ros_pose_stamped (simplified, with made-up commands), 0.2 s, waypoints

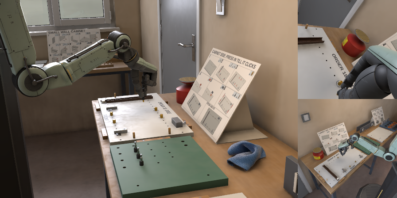R 252 483 88, 1 3 -100, 21 98 3, 0, tips 19 42 149, 22 62 150, 8 54 76, -13 52 68. Base. Camera 1021 -616 457, -54 79 -28, 83 55 -4
pose: {position: {x: 0.2522, y: 0.4833, z: 0.0883}, orientation: {x: 0.104, y: 0.994, z: 0.016, w: 0.002}}
gripper: {position: 0.0000}
thumb: {thumb_x: 0.0191, thumb_y: 0.0418, thumb_z: 0.1489}
index: {index_x: 0.0224, index_y: 0.0618, index_z: 0.1501}
middle: {middle_x: 0.0083, middle_y: 0.0543, middle_z: 0.0760}
ring: {ring_x: -0.0134, ring_y: 0.0519, ring_z: 0.0677}
base: {forward: 0.0000, left: 0.0000, turn_left: 0.000}

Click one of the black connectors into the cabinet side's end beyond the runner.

pose: {position: {x: 0.2287, y: 0.5296, z: 0.0882}, orientation: {x: 0.112, y: 0.994, z: 0.016, w: 0.002}}
thumb: {thumb_x: 0.0220, thumb_y: 0.0548, thumb_z: 0.1449}
index: {index_x: 0.0234, index_y: 0.0559, index_z: 0.1471}
middle: {middle_x: 0.0083, middle_y: 0.0541, middle_z: 0.0762}
ring: {ring_x: -0.0134, ring_y: 0.0520, ring_z: 0.0677}
base: {forward: 0.0000, left: -0.0001, turn_left: 0.000}
